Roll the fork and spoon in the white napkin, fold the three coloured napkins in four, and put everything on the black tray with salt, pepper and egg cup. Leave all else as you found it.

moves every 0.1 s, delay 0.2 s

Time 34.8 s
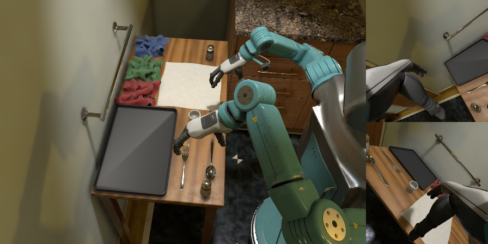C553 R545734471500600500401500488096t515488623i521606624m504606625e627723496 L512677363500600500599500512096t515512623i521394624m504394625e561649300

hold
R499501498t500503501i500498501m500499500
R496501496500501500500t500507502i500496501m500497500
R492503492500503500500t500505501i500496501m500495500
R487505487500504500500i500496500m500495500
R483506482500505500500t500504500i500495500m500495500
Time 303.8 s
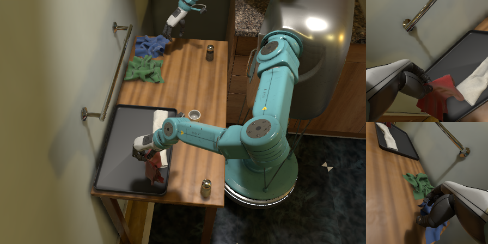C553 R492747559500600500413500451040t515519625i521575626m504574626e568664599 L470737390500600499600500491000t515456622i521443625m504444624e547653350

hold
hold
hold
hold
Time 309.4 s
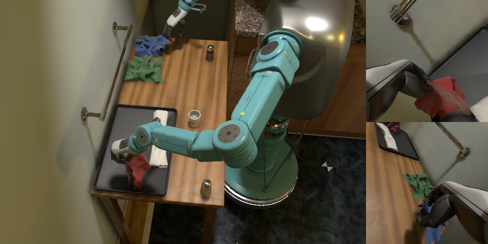C553 R492747559500600500413500451040t515519625i521575626m504574626e568664599 L449747392501600501600500490000t515456622i521443625m504444624e531668358

L484511502
L484511501
L485512501
L485513501
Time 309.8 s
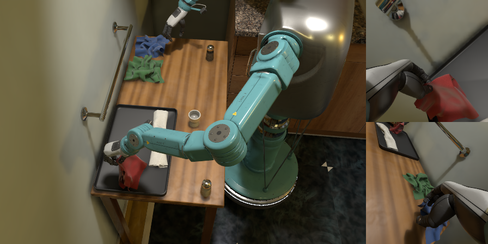C553 R492747559500600500413500451040t515519625i521575626m504574626e568664599 L443751393500600501600500490000t515456622i521443625m504444624e527671361

L486514501500500501500
L488514501500500502500
L490516501
L490516501500500502500
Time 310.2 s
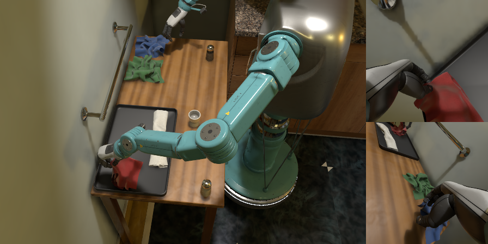C553 R492747559500600500413500451040t515519625i521575626m504574626e568664599 L437756394500600501599500490000t515456622i521443625m504444624e522676365

L491517501500500503500
L492517501500500503500
L494516501500500503500
L495514500
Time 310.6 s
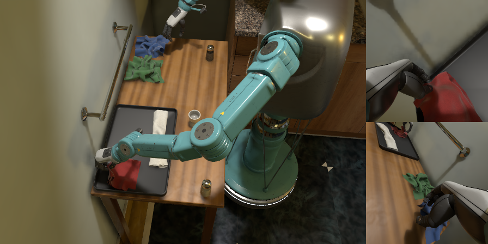C553 R492747559500600500413500451040t515519625i521575626m504574626e568664599 L433763394497600501599503490000t515456622i521443625m504444624e519681369

L497511500500499502500
L498507500
L499503500500500501500
L500502500
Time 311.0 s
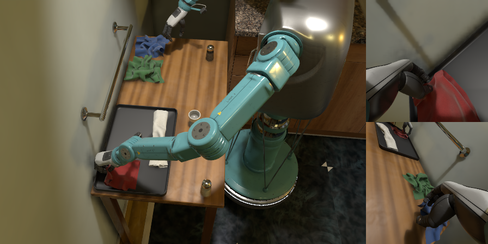C553 R492747559500600500413500451040t515519625i521575626m504574626e568664599 L431768394494600501599506491000t515456622i521443625m504444624e518685373

hold
L500500500
hold
hold
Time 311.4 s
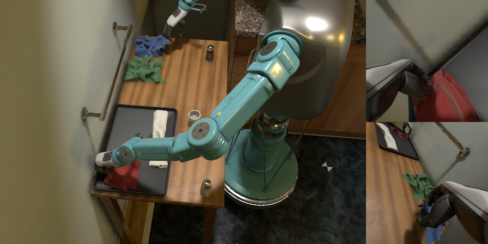C553 R492747559500600500413500451040t515519625i521575626m504574626e568664599 L431769394493600501599507490000t515456622i521443625m504444624e518686373

Lt503484493i499512495m500504498
L499500500500500501500t502487495i499511496
L498500500500500502500t502489496i499510497m500503499
L497500500500500502500t501496499i500505499m500501500
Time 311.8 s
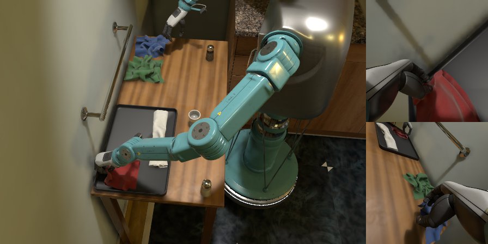C553 R492747559500600500413500451040t515519625i521575626m504574626e568664599 L431769394493600501599507490000t515456622i521443625m504444624e518686373

L497499500500500503500t501507501i500498500m500497501
L497499500500500503500t501510502i500496500m500495501
L497499500500500504500t500513502i500494501m500494501
L497499501501500504500t500508501
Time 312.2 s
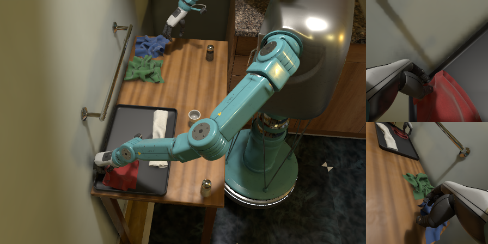C553 R492747559500600500413500451040t515519625i521575626m504574626e568664599 L429769394489599501599511490001t515459623i521443625m504443625e518687373

L497500501501500506500i500498500
L496500500500500508500
L496500500500500509500
L496499501501500509500
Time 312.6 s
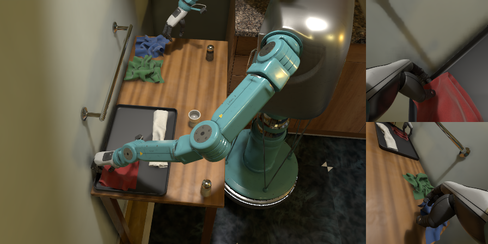C553 R492747559500600500413500451040t515519625i521575626m504574626e568664599 L428769395482598502598518490016t515469624i521438625m504437626e519688373

L496499501501500509500
L497497501501500508500
L498495500501500506500
L499494500m500497500e502499497
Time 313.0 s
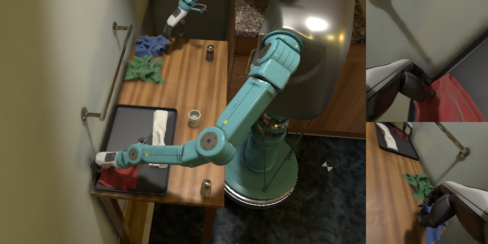C553 R492747559500600500413500451040t515519625i521575626m504574626e568664599 L426768395470595503595530491015t515469624i521439625m504440625e524694373

L500494500m500497500
L501493500m500497500
L501494500m500496501
L501494500i500499500
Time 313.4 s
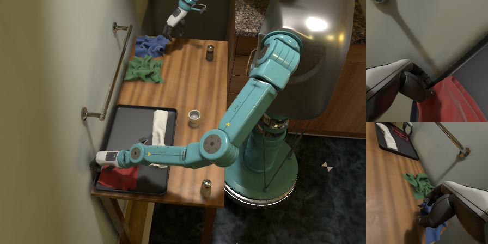C553 R492747559500600500413500451040t515519625i521575626m504574626e568664599 L426766395466594503594534491016t515469624i521438625m504439625e526696372

L502494500
L503495501
L503495500m500501500
L503495501500500499500
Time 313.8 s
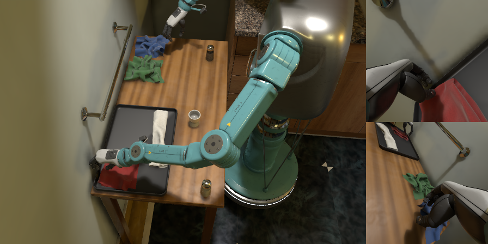C553 R492747559500600500413500451040t515519625i521575626m504574626e568664599 L427763395466594503594534491017t515469624i521437625m504436625e526694370

L503495501
L503496501m500501500
L503495500500500499500t500501500i500499500m500499500
L504495501m500499500
